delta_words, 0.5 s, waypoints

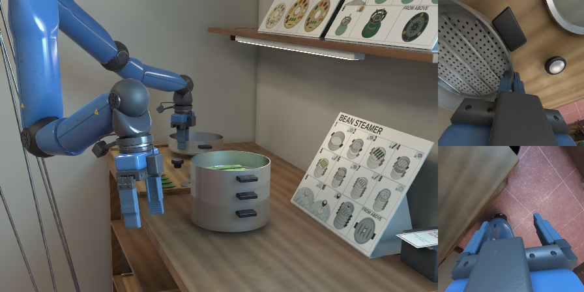R -137 388 1082, 13 98 -12, -32 -7 -95, 94. L -127 497 2130, 0 100 -1, -45 -1 -89, 9. Base. Camera 559, 0 23 97, 100 -1 0

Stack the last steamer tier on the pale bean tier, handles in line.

R right 0 L right 18 up 108 near 109 tipaway 1 tipright 1 close 9 B500500500
